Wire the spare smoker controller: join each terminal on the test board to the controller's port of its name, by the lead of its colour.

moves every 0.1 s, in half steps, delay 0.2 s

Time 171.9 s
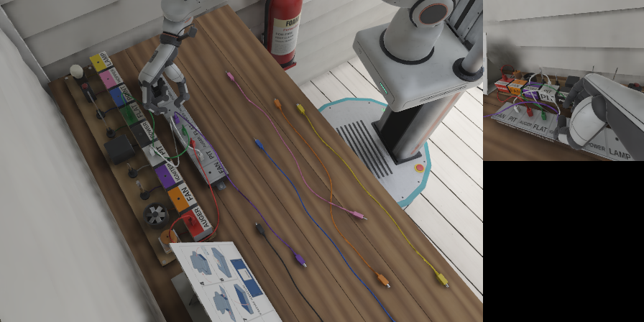C562 R445750430524583450416492447010t525545654i525589657m509561604r486557592l470556584e548657485

R568480424515500533500
R569490425513500532500
R566496430513500529500
R562498433512500526500
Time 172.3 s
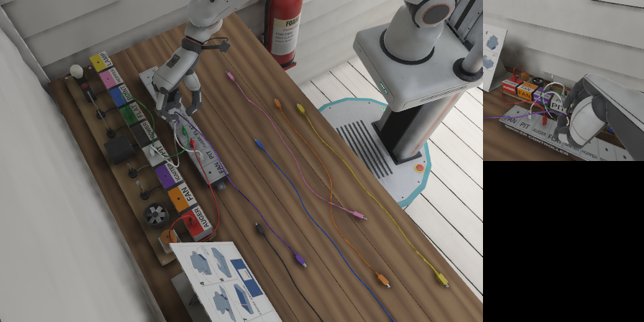C562 R455745416504591458419479446010t524544655i525589657m509562605r486557594l470556585e564637476

R558500437511500523500
R554500442509502520500
R550498446508502517500
R548498449508500517500
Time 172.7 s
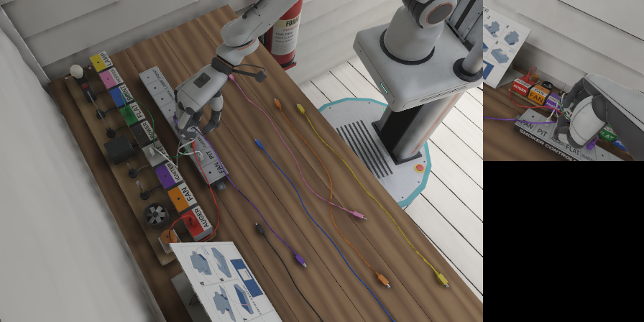C562 R468745400484593467423467445010t524544655i525589657m509562605r486557594l470556585e574629469

R546498451509502515500
R544498452510502513500
R544498452510502513500
R543498453509502512500
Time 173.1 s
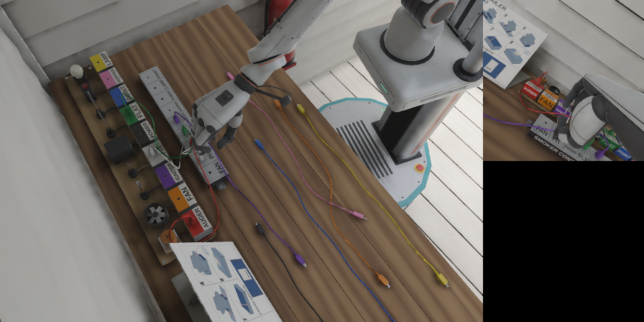C562 R478745389473593474427463443010t524544655i525589657m509562605r486557594l470556585e582626463

R545498453509502512500
R544498452510504513500
R545498450512504512500
R548498445514504511500
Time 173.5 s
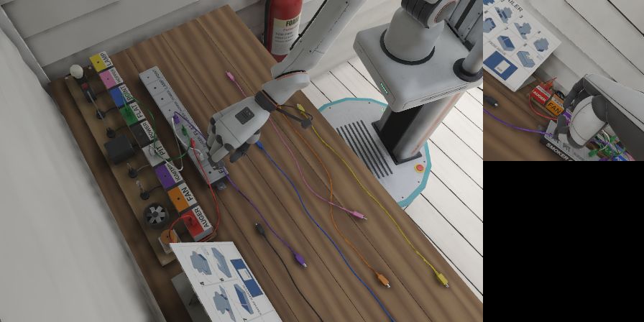C562 R487745378463591482429460442010t524544655i525589657m509562605r486557594l470556585e588625457

R549498443514504511500
R553498441517502510500
R554498442518502509500
R558496437520504510500
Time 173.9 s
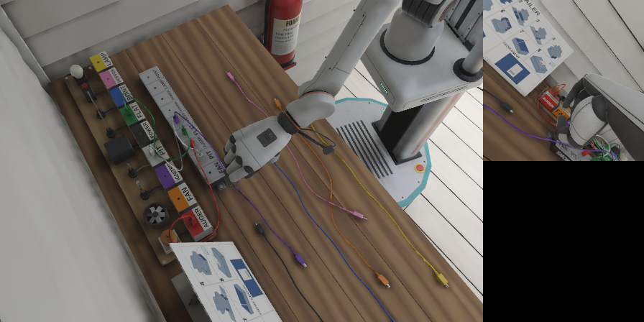C562 R497745366455589493431461439010t524544655i525589657m509562605r486557594l470556585e593626449

R561498434522504511500
R567498426524504510500
R571500419529502511500
R571508419531502510500
